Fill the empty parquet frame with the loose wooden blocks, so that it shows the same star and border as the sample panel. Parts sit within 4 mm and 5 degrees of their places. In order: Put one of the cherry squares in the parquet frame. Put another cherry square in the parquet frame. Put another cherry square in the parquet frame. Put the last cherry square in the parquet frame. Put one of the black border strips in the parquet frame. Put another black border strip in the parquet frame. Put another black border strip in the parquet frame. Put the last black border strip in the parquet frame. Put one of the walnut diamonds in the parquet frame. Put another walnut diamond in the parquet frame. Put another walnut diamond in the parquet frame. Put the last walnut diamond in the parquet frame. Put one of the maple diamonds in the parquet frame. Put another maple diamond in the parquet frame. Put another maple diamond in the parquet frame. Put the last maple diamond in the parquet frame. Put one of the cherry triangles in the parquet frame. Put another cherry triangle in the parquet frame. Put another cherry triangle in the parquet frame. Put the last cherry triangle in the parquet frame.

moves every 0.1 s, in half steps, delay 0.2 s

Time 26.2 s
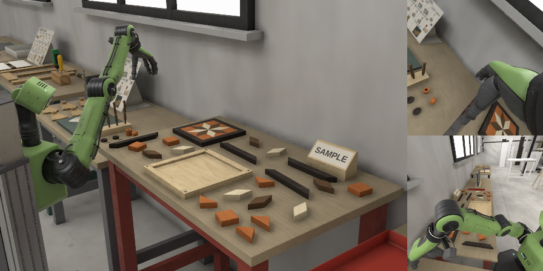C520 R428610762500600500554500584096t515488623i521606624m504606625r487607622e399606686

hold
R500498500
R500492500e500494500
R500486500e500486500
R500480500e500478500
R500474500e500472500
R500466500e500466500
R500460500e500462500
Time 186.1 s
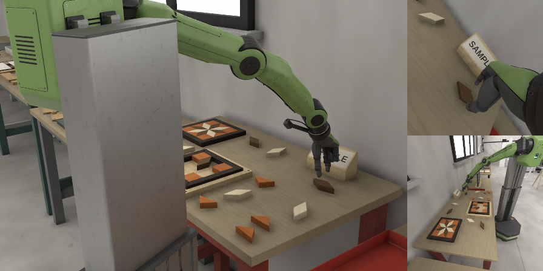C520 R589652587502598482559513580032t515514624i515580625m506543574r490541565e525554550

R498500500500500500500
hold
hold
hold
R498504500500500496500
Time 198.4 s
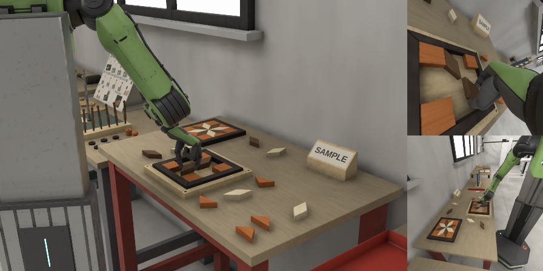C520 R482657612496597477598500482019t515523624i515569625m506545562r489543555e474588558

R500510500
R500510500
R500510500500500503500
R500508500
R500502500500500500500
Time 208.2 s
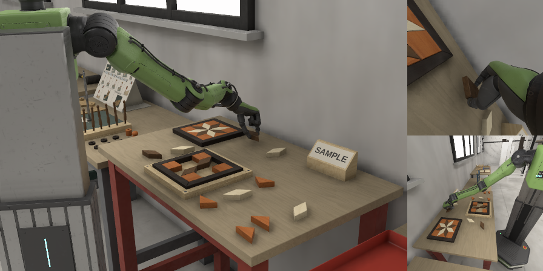C520 R542653688530591473575495566018t515524624i516570625m507545563r490543556e484597615

R436478468502484491500
R424488458501482493500
R416494451501480496500
R410498446500476500500
R409500444499476502500
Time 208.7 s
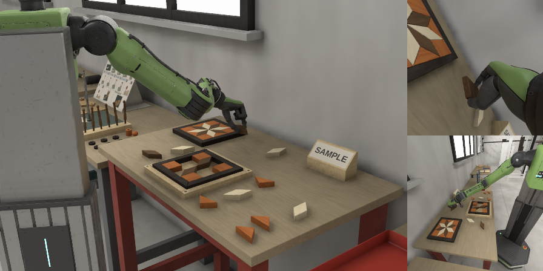C520 R526647679542589480563488577018t515524624i516570625m507545563r490543556e491596594

R410502439499476504500
R412504438499478507500t502516497
R414510437497478510500
R422518438494480513500
R442522451494486511500
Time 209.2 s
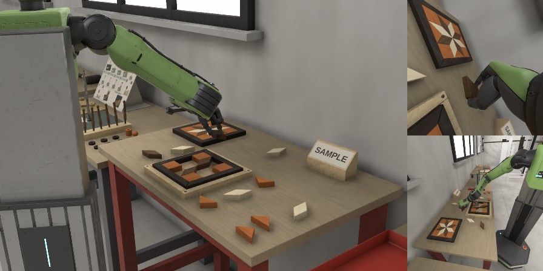C520 R503646663543590489545489589018t515524624i516570625m507545563r490543556e498587577

R465522467495490509500
R482516484
hold
hold
hold
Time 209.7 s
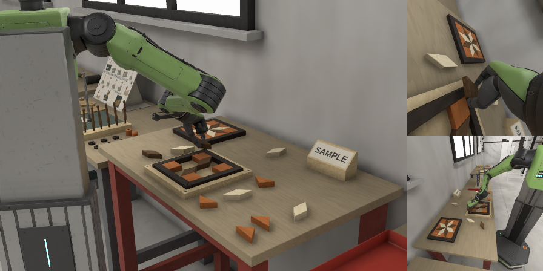C520 R492650653537592490536496593018t516524624i516570625m507545563r490543556e499584572

hold
hold
R498502499500500500500
hold
hold
hold
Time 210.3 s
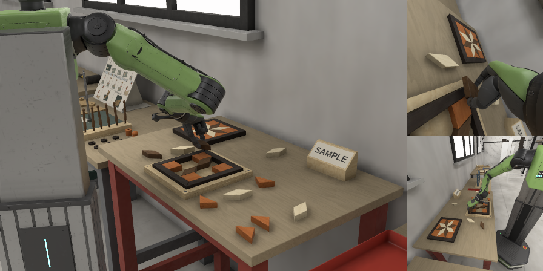C520 R492651653537592489537496593018t516524624i516570625m507545563r490543556e498584572

B496500501
B485500504
B470500507
B457500511
B448499513
B443499515
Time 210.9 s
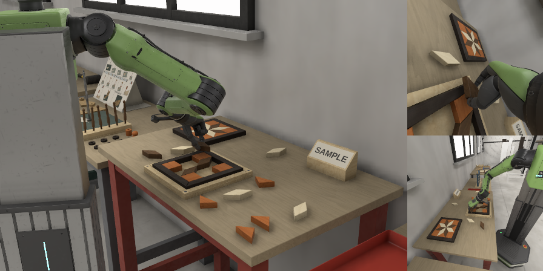C520 R491651647537592489535497594018t516524624i516570625m507545563r490543556e499585563

B444499514
B450499512
B461500509
B475500505
B490500505
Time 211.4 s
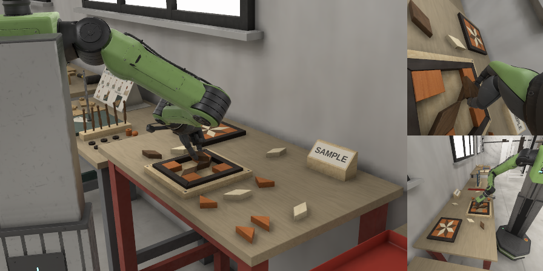C520 R490651623537592492530496595018t516524624i516570625m507545563r490543556e502584541

B499500514
B502500528
B501500540
R497500500 B500500538
B500500523
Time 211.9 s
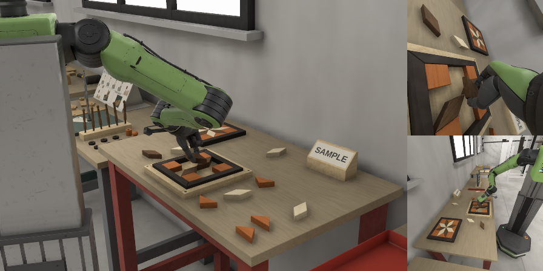C520 R484651625538592494524496597018t516524624i516570625m507545563r490543556e501584547

R500498497
hold
R502500499
hold
hold
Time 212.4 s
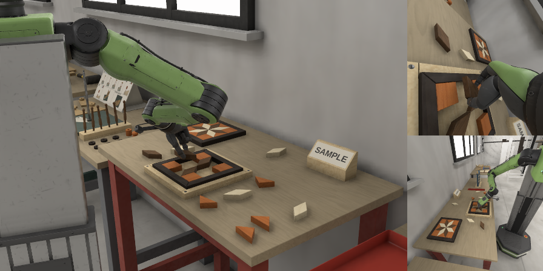C520 R478651630538592496519496598018t516524624i516570625m507545563r490543556e500584552

R499500498500500500500
R499504496
R498510494498498501500
R498512491497498503500
R498512491
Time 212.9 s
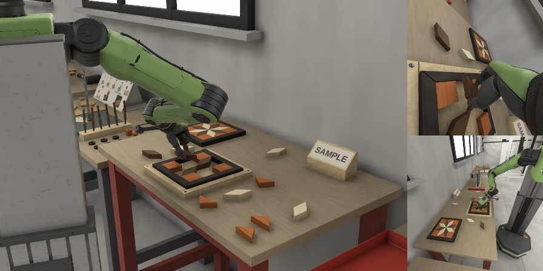C520 R478651630538593496519497598018t516524624i516570625m507545563r490543556e500585551

R498508494
hold
hold
hold
R500502500
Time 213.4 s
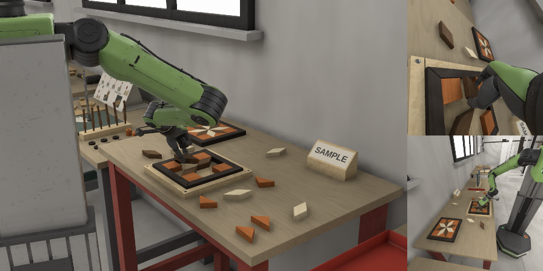C520 R478654628537593495518498598018t516524624i516570625m507545563r490543556e499585550

R500506500499500498500
R498510501497502500500
R498512501
R500510500498500501500
R500510500
R500510500
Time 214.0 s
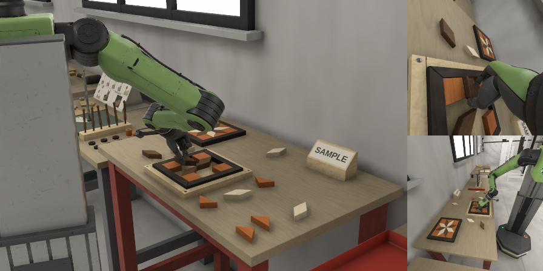C520 R478656628536593493519500598018t516524624i516570625m507545563r490543556e497589549

R500510500498500501500
R500512500
R500512500
R500510500498500501500
hold
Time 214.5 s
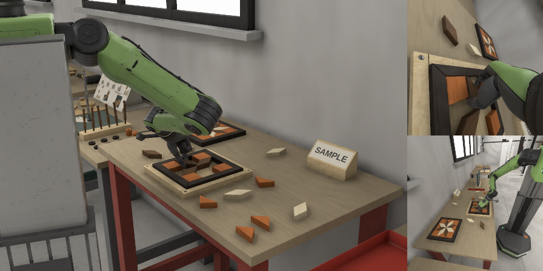C520 R478659628536593492519501598018t516524624i516570625m507545563r490543556e495591548

hold
hold
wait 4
R498500501500496500500
R498500501500492500500
hold
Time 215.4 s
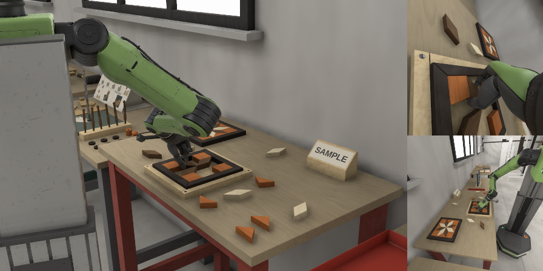C520 R478660628535593492518501598018t516524624i516570625m507545563r490543556e495592548

R500500497500498500500t502512497i501489497
Rt500504499i500496499
R500498500t500499500i500501500
Rt499498500i500502500
Rt500497500i501503500
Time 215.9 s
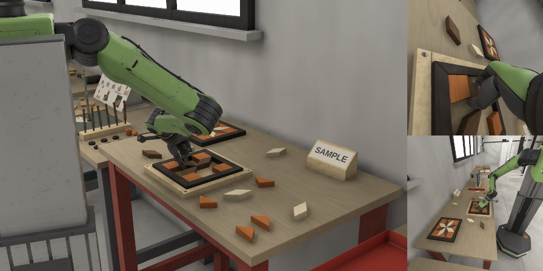C520 R478660628536593493515501599020t516523624i515571625m507545563r490543556e496591548

Rt500496500i501504500
Rt500495500i500504500m500499505r500498504
Rm500498507r500499505
Rm500499509r500500506
Rr500499506
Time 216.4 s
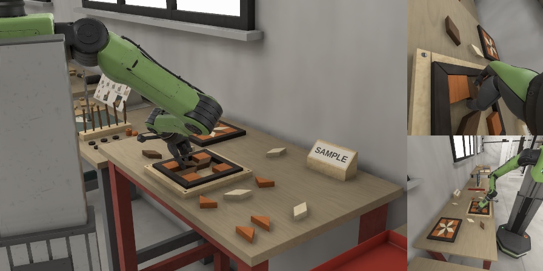C520 R478660628536593494515501599027t516517624i516576625m507543567r490541559e496591548

Rm500501504
Rr500499503
Rt499500500
Rr500500501
hold
R500498500
R500488500502500499500
R498474501503500497500m500500501
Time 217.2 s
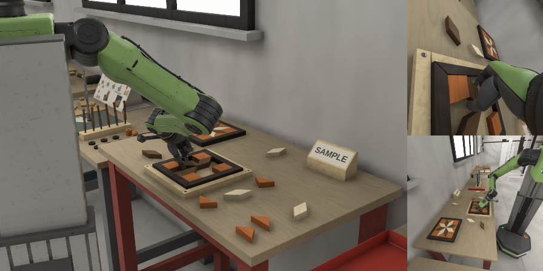C520 R478660628536593494515501599028t515516624i516576625m507544574r490540566e496591548

R488458511506500498500
R476450524507500496500t500498500i499503500
R459458547508502501500
R445472564509502508500
R436486572509502513500i500501500
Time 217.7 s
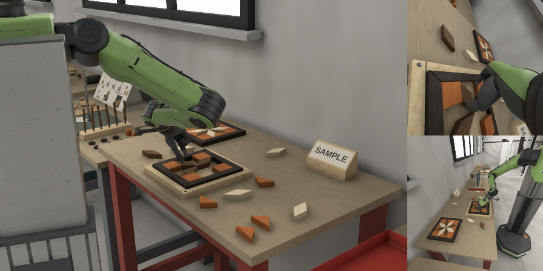C520 R475650632538593498515496599030t515516624i515578625m507544575r490540566e495591552

R437494574506502513500
R437498574502502514500
R437500574500502516500
R437506571500500516500
R443512563499500514500
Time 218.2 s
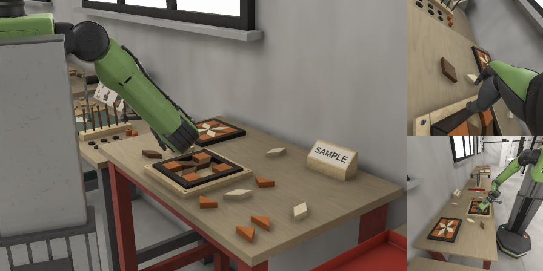C520 R457648652526597501518494598032t515515624i515579625m507544575r490540566e472613563

R456516547499500511500
R471516528498498507500
R486510512
R497504503501500502500
hold
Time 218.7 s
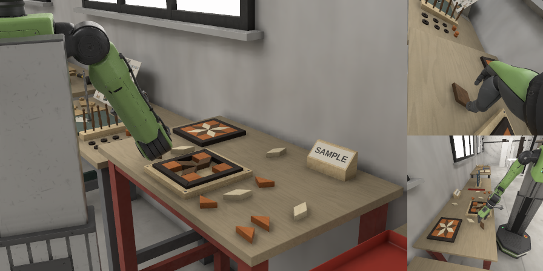C520 R445652664516599500518498598032t515515624i515579625m507544575r490540566e458618572

hold
R500498500
R500490500e498490501
R500474500e498474501
R500460500e498462501
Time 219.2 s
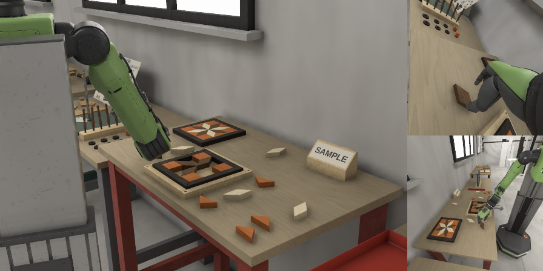C520 R445652665516599500518497598032t515515624i515579625m507544575r490540566e459618572

R499456498e500458500
R500464500e500460500
R500480500e500476500
Re500492500
hold
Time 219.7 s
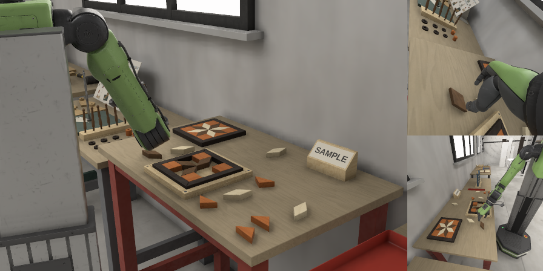C520 R445642665516599500518497598032t515515624i515579625m507544575r490540566e459608572

hold
R500500500
R500510500498500501500
R500522500
R500540500500498503500
R500550500500498503500
